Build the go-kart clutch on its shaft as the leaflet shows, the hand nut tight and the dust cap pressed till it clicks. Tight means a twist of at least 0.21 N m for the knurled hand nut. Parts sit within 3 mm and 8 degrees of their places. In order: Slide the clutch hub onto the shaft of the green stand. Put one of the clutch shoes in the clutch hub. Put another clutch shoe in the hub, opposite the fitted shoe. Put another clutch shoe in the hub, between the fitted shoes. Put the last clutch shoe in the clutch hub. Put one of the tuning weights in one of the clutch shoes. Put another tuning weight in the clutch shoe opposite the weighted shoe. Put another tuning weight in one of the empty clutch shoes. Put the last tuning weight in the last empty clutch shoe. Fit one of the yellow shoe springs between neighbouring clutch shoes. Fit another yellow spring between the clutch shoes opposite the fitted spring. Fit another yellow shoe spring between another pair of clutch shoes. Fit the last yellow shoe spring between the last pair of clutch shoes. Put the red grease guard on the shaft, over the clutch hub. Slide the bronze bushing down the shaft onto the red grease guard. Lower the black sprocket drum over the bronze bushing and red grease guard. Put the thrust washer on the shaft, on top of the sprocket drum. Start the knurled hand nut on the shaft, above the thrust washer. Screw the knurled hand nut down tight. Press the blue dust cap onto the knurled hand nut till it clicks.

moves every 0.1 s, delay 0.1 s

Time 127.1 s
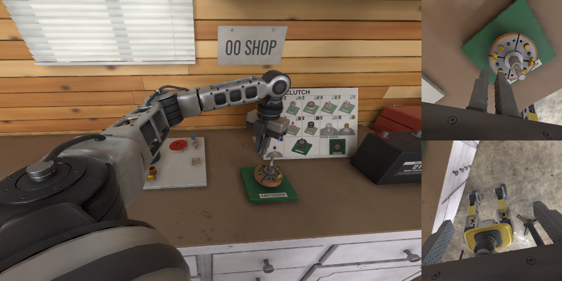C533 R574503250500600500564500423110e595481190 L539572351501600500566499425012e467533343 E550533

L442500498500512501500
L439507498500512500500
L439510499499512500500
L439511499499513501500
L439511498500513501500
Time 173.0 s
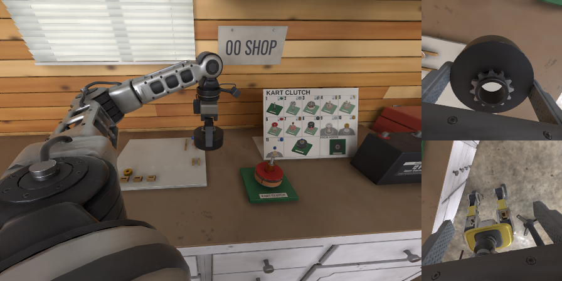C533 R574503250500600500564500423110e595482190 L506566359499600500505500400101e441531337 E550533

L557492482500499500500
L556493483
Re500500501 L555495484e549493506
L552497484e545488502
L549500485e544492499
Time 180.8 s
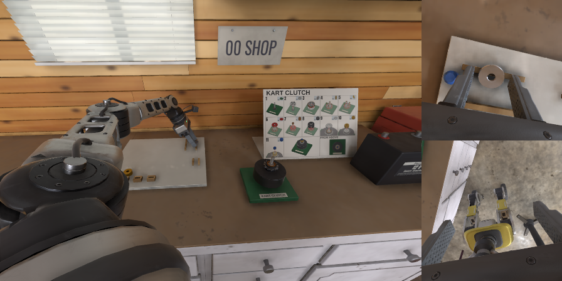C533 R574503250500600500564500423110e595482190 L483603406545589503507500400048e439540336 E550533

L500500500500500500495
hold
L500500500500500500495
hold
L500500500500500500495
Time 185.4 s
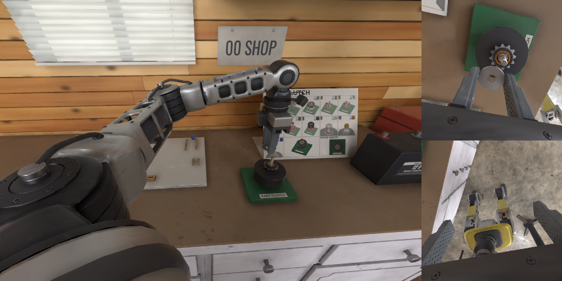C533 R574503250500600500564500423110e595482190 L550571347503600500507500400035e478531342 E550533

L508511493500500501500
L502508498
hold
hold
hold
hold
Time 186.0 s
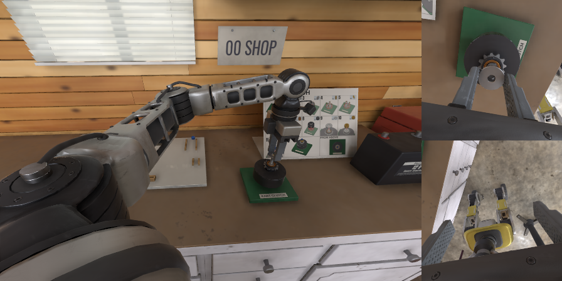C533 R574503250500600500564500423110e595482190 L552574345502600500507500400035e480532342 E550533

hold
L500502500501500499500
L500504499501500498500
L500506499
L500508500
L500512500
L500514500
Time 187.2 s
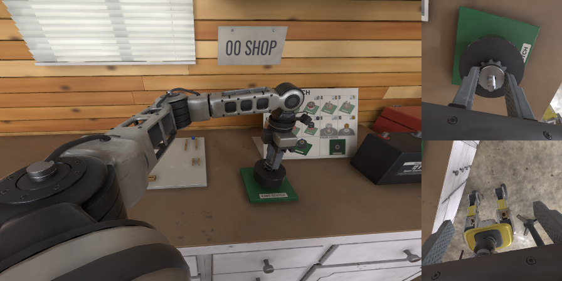C533 R574503250500600500564500423110e595482190 L552582345504600501507501400035e478536342 E550533

hold
hold
L500500500500500500510
L500500500500500500505
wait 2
L500496500
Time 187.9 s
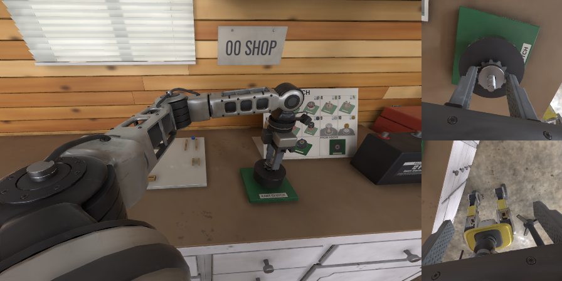C533 R574503250500600500564500423110e595482190 L552582345504600501507501400040e478536342 E550533

L500489500
L497480500500499500500
L489472501500497500500
L474474503499492500503
L457484504499487500500
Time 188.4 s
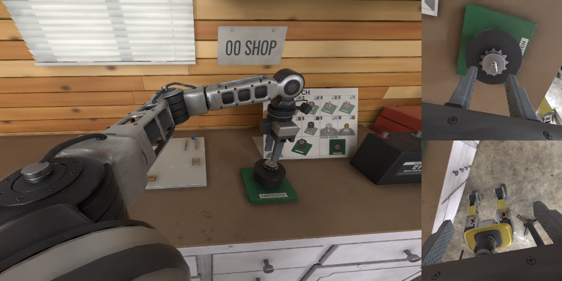C533 R574503250500600500564500423110e595482190 L546571346504600501513500401043e474532342 E550533

L446495505499484501500
L442501505499483501500
L441506504499482501500
L441508504499482501500
L441508505499482501500
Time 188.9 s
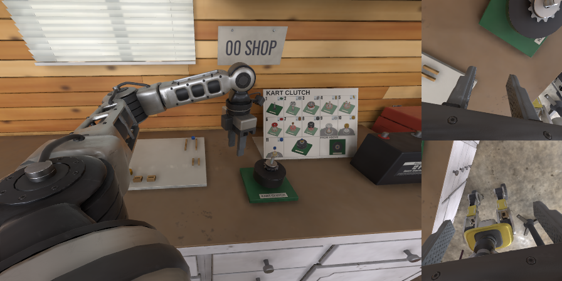C533 R574503250500600500564500423110e595482190 L515572348503600501544499410043e444532338 E550533

L441508505499482501500
L441508505499482501500
L441507505499483501500
L441507505499483501500e456495465
L441508505500482501500e461497462
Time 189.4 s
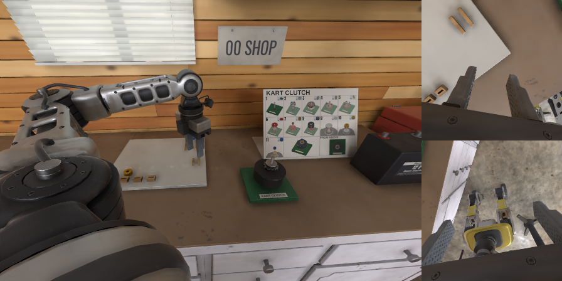C533 R574503250500600500564500423110e595482190 L483576351502600500572499430043e416529321 E550533

L442508505500482501500
L442508505499482501500
L442508505499482501500
L442508505500483501500
L443509505500483501500
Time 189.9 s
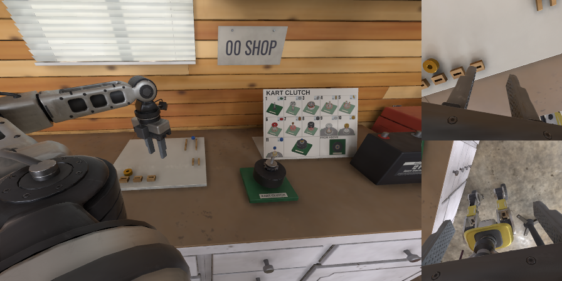C533 R574503250500600500564500423110e595482190 L451581354501600500591499458043e401526300 E550533

L446511505500484501500e489499474
L451514504500485501500e492501479
L456518504500487501500e494503484
L467520503500490501500
L482519502500494500500
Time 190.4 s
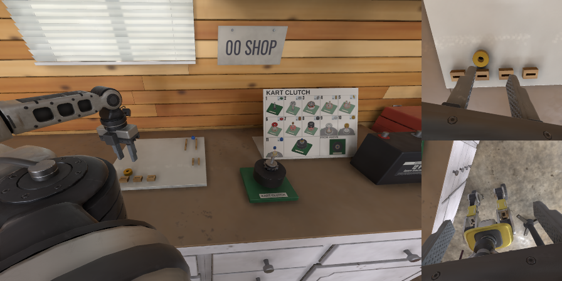C533 R573503250500600500564500424110e595482190 L425589356500600500599500483043e397527290 E550533

L493514500
L498506500
hold
hold
L500507500
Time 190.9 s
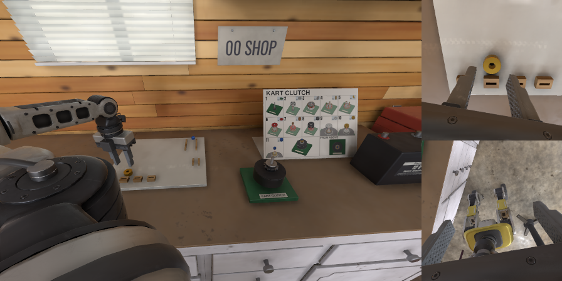C533 R574503250500600500564500423110e595482190 L423593356500600500599500485043e397527290 E550533

L500514500
L500518500
L501519500
L501517500
L500513500
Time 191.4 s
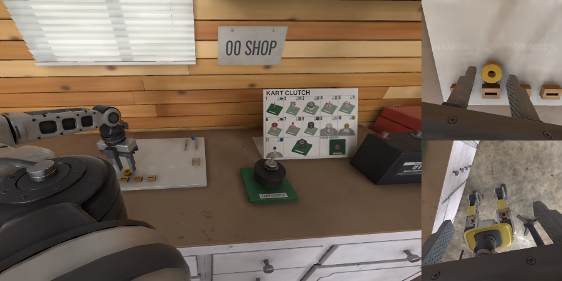C533 R574503250500600500564500423110e595482190 L424602356500600500599500485043e398528292 E550533

L500508500
L500503500
hold
L500500500501500500460
L500500500501500500460
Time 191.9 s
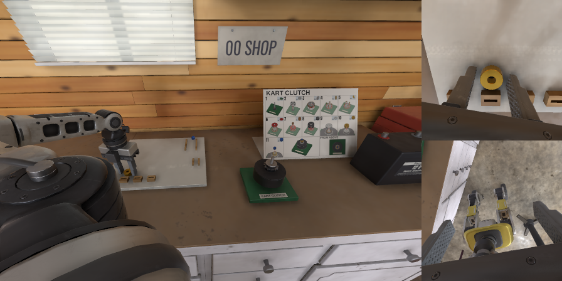C533 R574503250500600500564500423110e595482190 L424604356500600500599500485042e398528292 E550533

L500500500500500500460
L500500500500500500490
L500499500500500501490
L500495500500500501490
L500491500500500500500
L500487500
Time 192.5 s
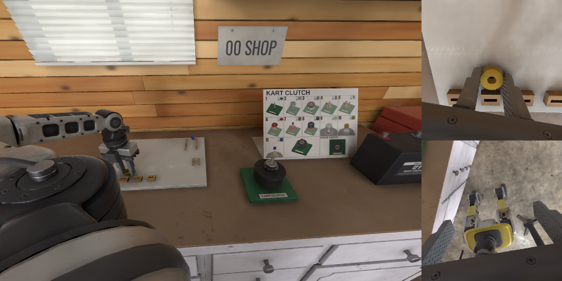C533 R574503250500600500564500423110e595482190 L424603356499600500599501485029e398528291 E550533

L500483500e499502497
L500484499e499502497
L500488500
L500494500
L500498500
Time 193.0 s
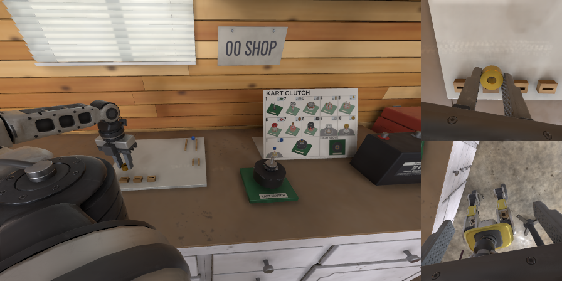C533 R573503250500600500564500423110e595482190 L424596356500600501599500485029e397528290 E550533

hold
hold
L500491500
L502481500
L510469499500497500500
L520461498500494500500
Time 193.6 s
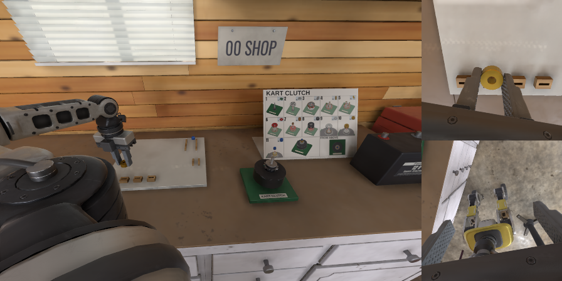C533 R574503250500600500564500423110e595482190 L424590356500600500599500486029e397526289 E550533

L536466497499491500500
L550476496499488500500
L558486496500487500500e511503528
L559491495500486500500e515506533
L560493495500485499500
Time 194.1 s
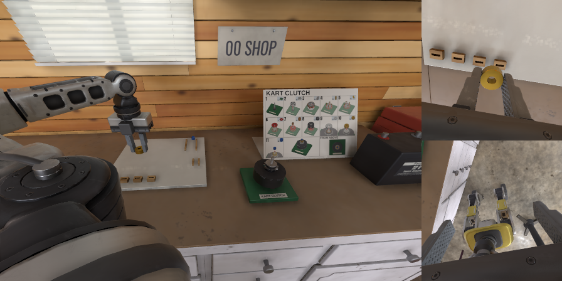C533 R574503250500600500564500423110e595482190 L448575354499600500600501506029e402525302 E550533

L561494495500485499500
L561494495500485500500
L560494495500485500500
L560494495500485499500
L560494495500485499500
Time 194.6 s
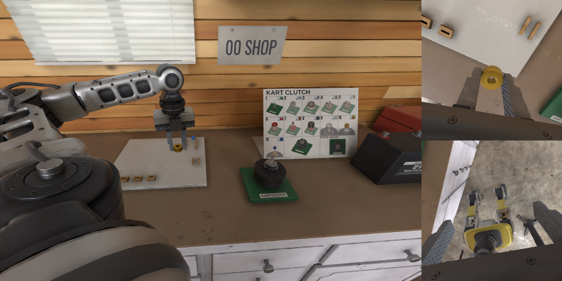C533 R574503250500600500564500423110e595482190 L482572351499600500594501534029e420529324 E550533

L560494495500485500500
L561494495501485500500e554507532
L561494495501485499500e556503525
L560494495500485499500
L557495495500486500500
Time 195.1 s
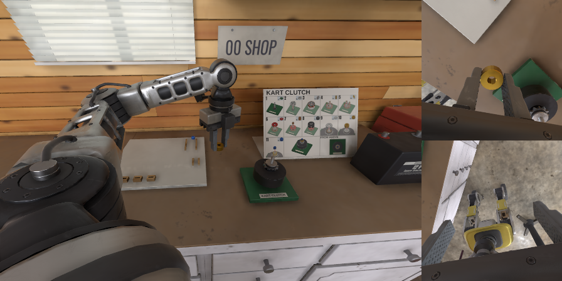C533 R573503250500600500564500423110e595482190 L515569348499600500581501559029e450533340 E550533

L555497495501487500500
L551499496501487499500
L546501496500488499500
L540504497500490499500
L533508497501492500500
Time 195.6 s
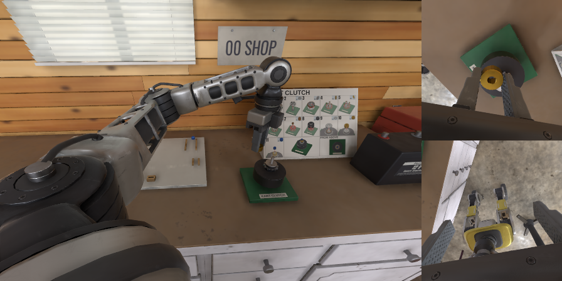C533 R574503250500600500564500423110e595482190 L543568346499600500564501576029e476534342 E550533

L522512498501495500500
L511513499500498499500
L504508500500499499500
hold
hold
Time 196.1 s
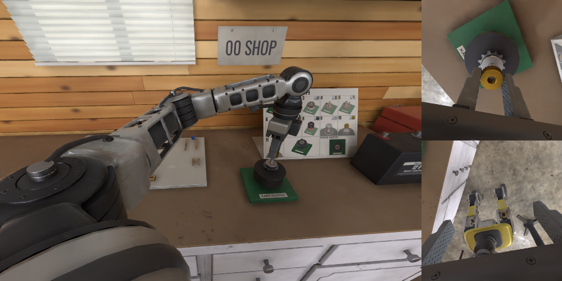C533 R574503250500600500564500423110e595482190 L552573345499600500559500581029e482536341 E550533

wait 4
L500499501
hold
hold
hold
L500502499
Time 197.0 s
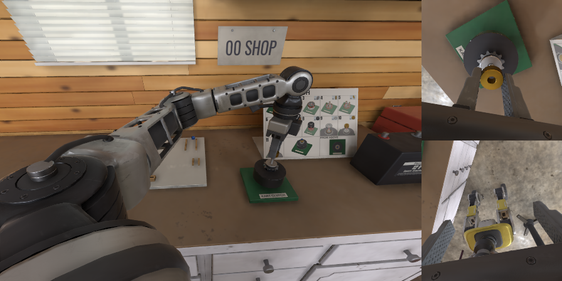C533 R574503250500600500564500423110e595482190 L552573346500600500559500581029e482535341 E550533

L500504499e500499500
L500506499e500500500
L500507500e500502500
L499510500e498502501
Re497501500 L499511500e498503500
